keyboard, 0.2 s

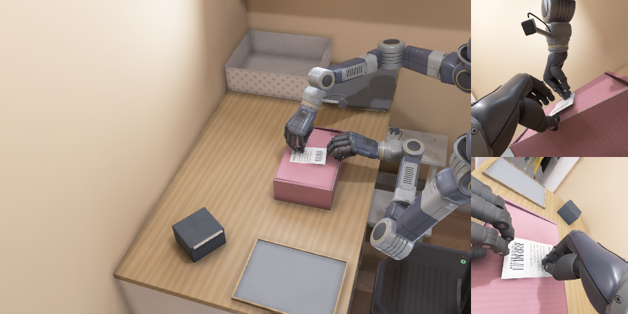R 120 1102 1182, -6 100 -7, -63 -9 -77, 0, tips 13 44 123, 21 49 125, 4 50 125, -12 51 121, -27 53 109. L 221 1090 1146, -79 59 16, 57 81 -12, 27, tips 14 -24 125, 21 -66 125, 4 -66 125, -12 -66 122, -28 -68 110. Base. Camera 2009, -6 69 72, 100 9 0

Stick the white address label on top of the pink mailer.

L> d7 r2 s1 x3 thumb 1 -4 -1
